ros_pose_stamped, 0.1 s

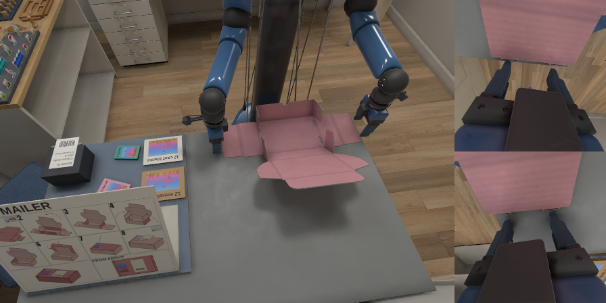R 366 -335 13, -2 -3 -100, 100 7 -2, 68. L 370 225 13, -1 5 -100, -100 7 1, 67. Base. Camera 848 -332 761, -50 4 -86, 13 99 -2
right_pose: {position: {x: 0.3656, y: -0.3353, z: 0.0132}, orientation: {x: 0.682, y: 0.731, z: -0.018, w: 0.006}}
right_gripper: {position: 0.0679}
left_pose: {position: {x: 0.3705, y: 0.2254, z: 0.0132}, orientation: {x: -0.681, y: 0.732, z: 0.021, w: 0.011}}
left_gripper: {position: 0.0673}
base: {forward: 0.0000, left: 0.0000, turn_left: 0.000}

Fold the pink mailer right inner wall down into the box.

right_pose: {position: {x: 0.3654, y: -0.3282, z: 0.0099}, orientation: {x: 0.679, y: 0.733, z: -0.019, w: -0.001}}
left_pose: {position: {x: 0.3705, y: 0.2321, z: 0.0120}, orientation: {x: -0.671, y: 0.741, z: 0.019, w: 0.003}}
left_gripper: {position: 0.0676}
base: {forward: 0.0000, left: -0.0009, turn_left: -0.002}
